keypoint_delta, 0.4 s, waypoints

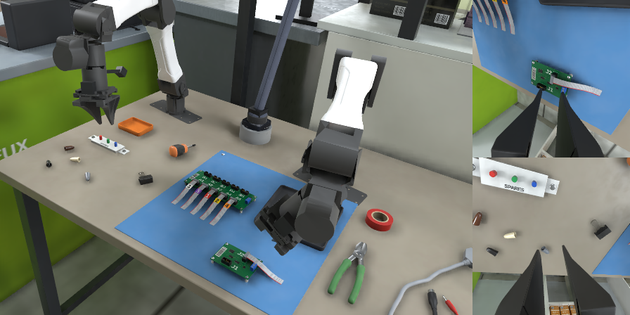R -295 504 951, 7 97 -21, 99 -9 -9, 29. L 117 531 597, -49 85 18, 69 51 -52, 24. Camera 622, 5 52 85, 100 -9 0

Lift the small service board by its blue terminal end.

R540503462529487452525490492 L547561459419446522438420507
